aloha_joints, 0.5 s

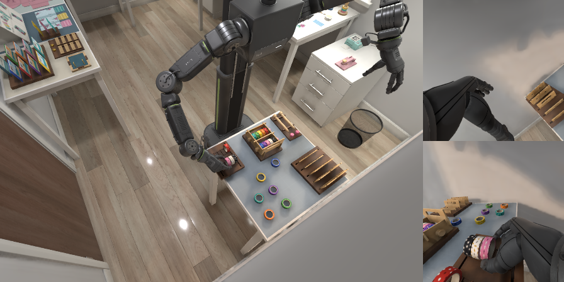R joints -23 61 1 84 133 -43 -34, 392 -397 43, 2 75 -67, 100 -3 0, 27, tips 11 12 104, 12 65 105, 5 38 53, -9 36 47, -18 35 43. L joints 133 29 -115 97 93 -67 66, 561 91 437, 0 0 -100, -100 0 0, 81, tips 13 10 103, 18 -89 104, 3 -90 105, -11 -90 102, -24 -88 86. Torso joints 780. Base. Camera 760 -722 986, -45 29 -84, 53 85 1
[2.315, 0.514, -2.011, 1.686, 1.616, -1.173, 1.144, 1.00, 0.013, 0.010, 0.103, 0.018, -0.089, 0.104, 0.003, -0.090, 0.105, -0.011, -0.090, 0.102, -0.024, -0.088, 0.086, -0.409, 1.061, 0.011, 1.459, 2.330, -0.759, -0.590, 0.33, 0.011, 0.012, 0.104, 0.012, 0.065, 0.105, 0.005, 0.038, 0.053, -0.009, 0.036, 0.047, -0.018, 0.035, 0.043, 0.780, 0.000, 0.000, 0.000]

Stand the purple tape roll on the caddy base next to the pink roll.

[2.314, 0.513, -2.012, 1.684, 1.616, -1.172, 1.143, 1.00, 0.013, 0.010, 0.103, 0.018, -0.089, 0.104, 0.003, -0.090, 0.105, -0.011, -0.090, 0.102, -0.024, -0.088, 0.086, -0.257, 1.234, -0.168, 1.616, 2.218, -0.570, -0.357, 0.47, 0.012, 0.004, 0.104, 0.012, 0.074, 0.105, 0.005, 0.036, 0.060, -0.009, 0.034, 0.052, -0.018, 0.033, 0.048, 0.780, 0.000, 0.000, 0.000]
